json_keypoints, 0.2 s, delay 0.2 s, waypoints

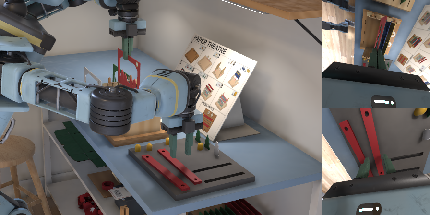R 523 -361 850, -1 0 -100, 100 10 -1, 38. L 483 5 1042, -1 0 -100, 100 6 -1, 1. Base. Camera -74 -1633 1535, 36 86 -36, 93 -37 3
{"right": {"points": [524.9, -361.4, 970.3, 494.2, -364.1, 850.7, 552.4, -358.3, 849.9]}, "left": {"points": [483.4, 4.5, 1161.5, 493.2, 5.3, 1041.5, 472.1, 4.0, 1041.6]}, "base": [0.0, 0.0, 0.000]}

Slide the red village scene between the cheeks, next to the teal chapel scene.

{"right": {"points": [525.0, -361.8, 970.2, 494.3, -364.5, 850.6, 552.5, -358.8, 849.9]}, "left": {"points": [483.6, 4.3, 1150.5, 492.8, 5.6, 1030.4, 472.7, 4.2, 1030.5]}, "base": [-0.3, -0.6, 0.001]}
